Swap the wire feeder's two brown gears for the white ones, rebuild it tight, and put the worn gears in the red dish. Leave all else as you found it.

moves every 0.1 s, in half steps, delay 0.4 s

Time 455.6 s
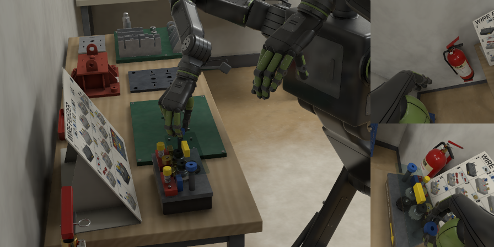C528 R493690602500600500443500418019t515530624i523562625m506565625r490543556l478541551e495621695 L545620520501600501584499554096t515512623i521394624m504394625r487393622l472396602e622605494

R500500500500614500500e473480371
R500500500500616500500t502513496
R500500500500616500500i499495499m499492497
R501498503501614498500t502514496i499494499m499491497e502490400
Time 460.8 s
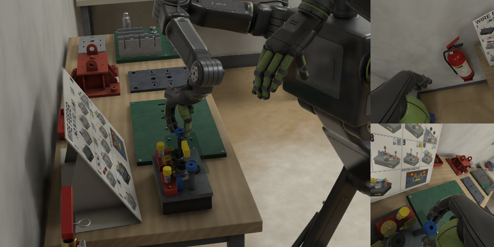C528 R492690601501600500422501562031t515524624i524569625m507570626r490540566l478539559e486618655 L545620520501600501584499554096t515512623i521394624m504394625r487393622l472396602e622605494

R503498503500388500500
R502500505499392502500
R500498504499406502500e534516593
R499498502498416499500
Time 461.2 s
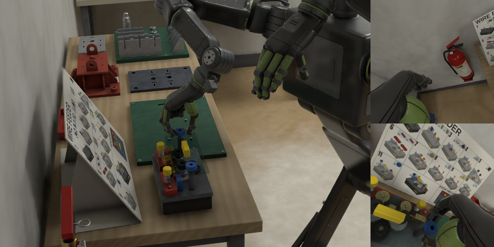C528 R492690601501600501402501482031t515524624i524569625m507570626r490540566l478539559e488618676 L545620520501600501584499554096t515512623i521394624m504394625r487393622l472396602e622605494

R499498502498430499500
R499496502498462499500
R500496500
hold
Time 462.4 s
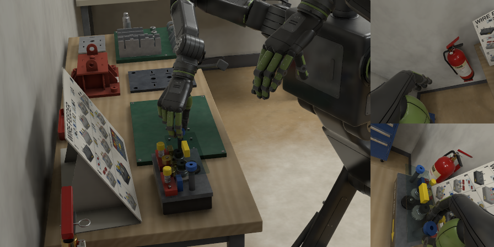C528 R493690602500600500457500410023t515528624i524565625m507566626r490540566l478539559e496622698 L545620520501600501584499554096t515512623i521394624m504394625r487393622l472396602e622605494

R501498498501606498500i499491497r500500497
R501498498500614500500m500489495r500500497l500500498
R498498499500618500500t502520493i498490497m500487495r500500497l500500498e479480371
R500496500500618500500r500500497l500501498e491480380
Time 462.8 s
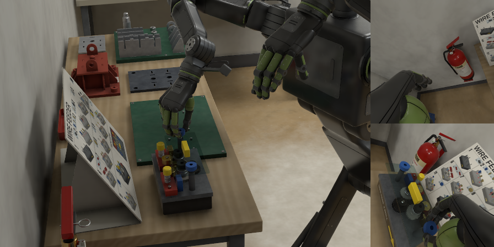C528 R493690602501600500424501435018t515531624i524563625m506565625r490540564l479539557e491621688 L545620520501600501584499554096t515512623i521394624m504394625r487393622l472396602e622605494

R500496500501616498500e505466393
R499496502501618498500t502519494i499492498m499489496r500501497l500501498
R499496502501618498500t502517495i499493498m499490497l500501498
R499498502501616498500t502515495i499494498m499491497l500501498
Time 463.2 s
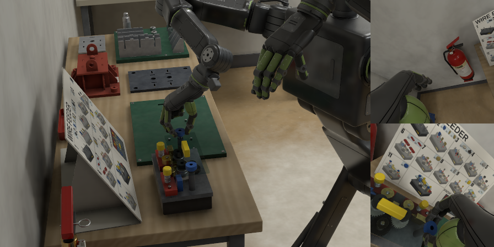C528 R492690602502600499401502513018t515531624i524562624m507564625r490540560l479540555e486618663 L545620520501600501584499554096t515512623i521394624m504394625r487393622l472396602e622605494

R500498504499616497500t501513496i499495498m500492497r500501499
R500498504498616499500t501511497i499496499
R500498504498616499500t501510497m500493497r499501499e497514503
R500498504498614499500r499501499
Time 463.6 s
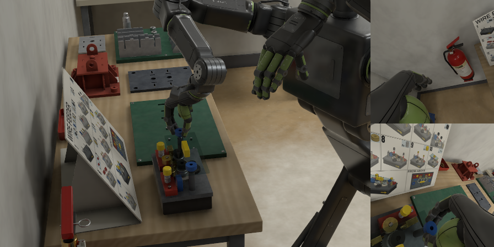C528 R491690602501600499446502584018t515531624i524562625m506565625r490541557l478541552e487619649 L545620520501600501584499554096t515512623i521394624m504394625r487393622l472396602e622605494

R502498505499616497500m499493498r499502499
R502498505499616497500
R503498503498616499500
R503498503498614499500t500508498i499497499m500495498e499502572
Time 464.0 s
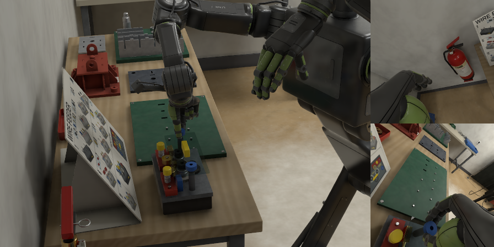C528 R491690602500600498528502596019t515530624i524563625m507565625r490542556l478542551e486622649 L545620520501600501584499554096t515512623i521394624m504394625r487393622l472396602e622605494

R503498503498614499500t500509498m500494498
R503498503500616500500t500508498m500495498
R504498502500616500500t501510498m500494498
R504498502498616499500t501512497i500496499m500493498
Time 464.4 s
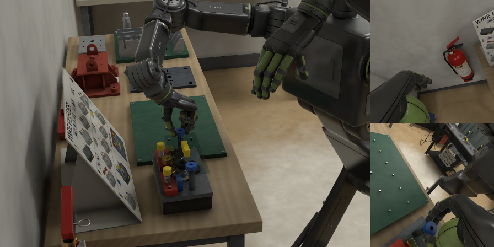C528 R491690602500600498591501541019t515530624i524563625m506565626r489543556l478542551e485625662 L545620520501600501584499554096t515512623i521394624m504394625r487393622l472396602e622605494

R504498502498614499500t501514496i500495498m500492497
R504498502498606499500t501512496e533486580
R502498501498598499500t501511497i499496499m499493497
R504496500498572499500t501510497
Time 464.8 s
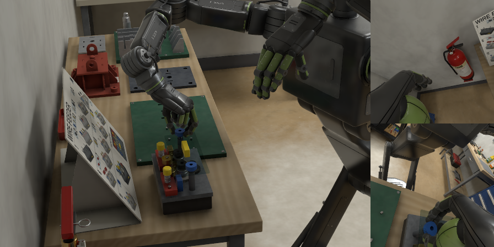C528 R492690602499600499591501458019t515530624i523563625m507565626r489543556l478542551e488625682 L545620520501600501584499554096t515512623i521394624m504394625r487393622l472396602e622605494

R504496500497534501500t502511497i499495499m499492497
Rt502510498i499496499m500493498
R502496501t502508498i499498499m500494498
Rt501508498
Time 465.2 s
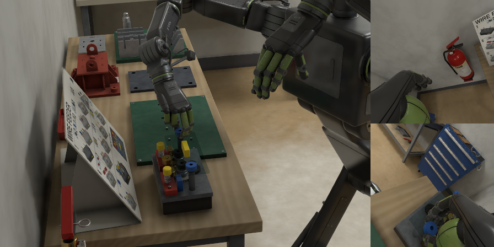C528 R492690602500600499537499407019t515530624i524563625m506565626r489543556l478542551e495622696 L545620520501600501584499554096t515512623i521394624m504394625r487393622l472396602e622605494

Rt501507498m500495498
hold
R501496503502500501500
Rt501508498
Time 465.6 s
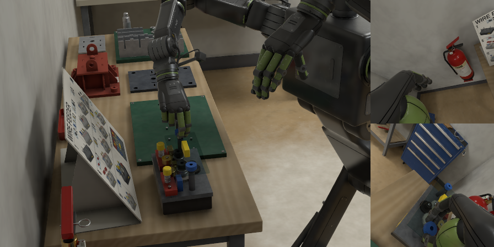C528 R492690602500600498530499404019t515530624i523563625m506565626r489543556l478542551e495622697 L545620520501600501584499554096t515512623i521394624m504394625r487393622l472396602e622605494

Rt501509497i500496499m500493497
Rt501510497i500495499
hold
Rt500508498i499497499m499494498
R501496503500492500500t500502500i499499500m500498500
